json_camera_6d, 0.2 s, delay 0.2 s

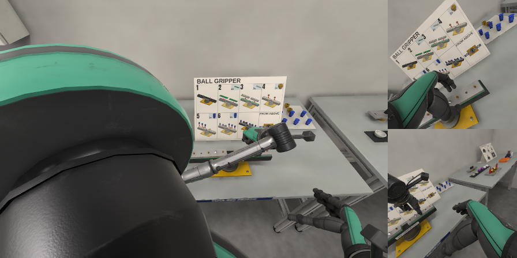R 301 204 441, -41 -1 91, 84 -39 38, 96, tips 15 -12 123, 21 106 124, 4 106 125, -13 107 122, -28 104 102. L 237 77 648, 0 68 73, 7 73 -68, 39, tips 15 -20 124, 24 -75 125, 7 -74 125, -10 -40 62, -22 -40 55. Base. Head 58 46. Camera 635, 0 -70 -72
{"right": {"position": [0.301, 0.204, 0.441], "rotation": [-0.352, -0.921, -0.165, 0.839, -0.389, 0.380], "gripper": 0.096, "thumb": [0.015, -0.012, 0.123], "index": [0.021, 0.106, 0.124], "middle": [0.004, 0.106, 0.125], "ring": [-0.013, 0.107, 0.122], "little": [-0.028, 0.104, 0.102]}, "left": {"position": [0.237, 0.077, 0.648], "rotation": [0.997, -0.052, 0.049, 0.071, 0.733, -0.677], "gripper": 0.039, "thumb": [0.015, -0.020, 0.124], "index": [0.024, -0.075, 0.125], "middle": [0.007, -0.074, 0.125], "ring": [-0.010, -0.040, 0.062], "little": [-0.022, -0.040, 0.055]}, "base": [0.000, 0.000, 0.000], "head": [1.011, 0.801]}

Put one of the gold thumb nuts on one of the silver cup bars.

{"right": {"position": [0.301, 0.204, 0.441], "rotation": [-0.352, -0.921, -0.165, 0.839, -0.389, 0.380], "gripper": 0.096, "thumb": [0.015, -0.012, 0.123], "index": [0.021, 0.106, 0.124], "middle": [0.004, 0.106, 0.125], "ring": [-0.013, 0.107, 0.122], "little": [-0.028, 0.104, 0.102]}, "left": {"position": [0.229, 0.050, 0.600], "rotation": [0.997, -0.051, 0.050, 0.071, 0.732, -0.677], "gripper": 0.040, "thumb": [0.015, -0.020, 0.124], "index": [0.024, -0.074, 0.125], "middle": [0.007, -0.074, 0.125], "ring": [-0.010, -0.040, 0.066], "little": [-0.021, -0.039, 0.059]}, "base": [0.000, 0.000, 0.000], "head": [1.010, 0.800]}
